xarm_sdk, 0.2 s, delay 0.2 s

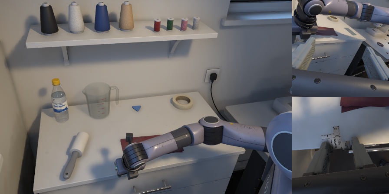R 579 -55 14, 35 -30 -89, -64 -76 1, 44. L 380 122 158, 19 -98 -7, -97 -20 13, 94. Camera 247 466 772, 38 -74 -56, -87 -49 5
right.set_servo_cartesian([578.7, -54.6, 13.8, 179.6, -27.2, -39.9])
right.set_gripper_position(398)
left.set_servo_cartesian([379.9, 121.8, 157.8, 118.3, -81.5, -16.8])
left.set_gripper_position(850)

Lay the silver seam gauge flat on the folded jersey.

right.set_servo_cartesian([582.0, -60.0, 26.8, 179.7, -26.8, -37.0])
right.set_gripper_position(362)
